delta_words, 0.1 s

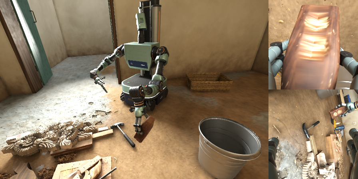R -332 548 1195, 61 40 -69, -2 -86 -52, 126, tips 0 -75 146, 12 74 147, -12 74 147. L 32 572 619, 15 95 -27, 61 13 78, 77, tips 0 48 146, 12 -45 147, -12 -45 147. Camera 805, -2 44 90, 100 5 0

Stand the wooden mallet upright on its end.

R right 0 L right 25 down 2 near 10 tipnear 5 cw 5 tipright 6 close 15t500471495i500523497m500524497
